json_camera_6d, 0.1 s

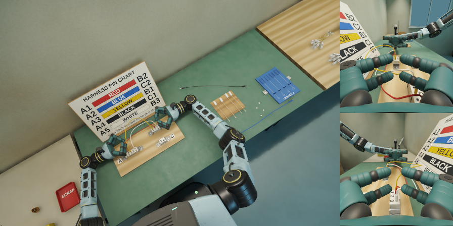R -78 47 1023, -87 47 -18, -50 -77 39, 15, tips 19 -16 109, 19 16 109, -19 16 109, -19 -16 109. L -227 141 1006, 84 -54 2, 50 77 -39, 10, tips 19 13 109, 19 -13 109, -19 -13 109, -19 13 109. Base. Camera 1056, -12 -39 -92
{"right": {"position": [-0.078, 0.047, 1.023], "rotation": [-0.045, -0.429, -0.902, -0.499, -0.773, 0.393], "gripper": 0.015, "thumb": [0.019, -0.016, 0.109], "index": [0.019, 0.016, 0.109], "middle": [-0.019, 0.016, 0.109], "ring": [-0.019, -0.016, 0.109]}, "left": {"position": [-0.227, 0.141, 1.006], "rotation": [-0.194, -0.344, -0.919, 0.500, 0.771, -0.394], "gripper": 0.010, "thumb": [0.019, 0.013, 0.109], "index": [0.019, -0.013, 0.109], "middle": [-0.019, -0.013, 0.109], "ring": [-0.019, 0.013, 0.109]}, "base": [0.000, 0.000, 0.000]}

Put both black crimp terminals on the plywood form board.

{"right": {"position": [-0.076, 0.045, 1.020], "rotation": [-0.043, -0.430, -0.902, -0.500, -0.772, 0.392], "gripper": 0.016, "thumb": [0.019, -0.016, 0.109], "index": [0.019, 0.016, 0.109], "middle": [-0.019, 0.016, 0.109], "ring": [-0.019, -0.016, 0.109]}, "left": {"position": [-0.231, 0.135, 1.009], "rotation": [-0.191, -0.345, -0.919, 0.503, 0.769, -0.394], "gripper": 0.015, "thumb": [0.019, 0.016, 0.109], "index": [0.019, -0.016, 0.109], "middle": [-0.019, -0.016, 0.109], "ring": [-0.019, 0.016, 0.109]}, "base": [0.000, 0.000, 0.000]}
